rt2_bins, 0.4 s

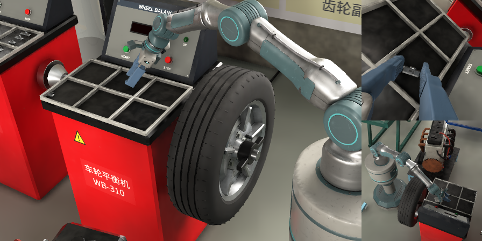R 877 -189 815, 56 19 -80, 46 -88 11, 41. Camera -185 1064 1833, 45 -65 -61, -85 -52 -7

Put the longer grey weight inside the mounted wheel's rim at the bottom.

0 86 136 157 148 129 142 178
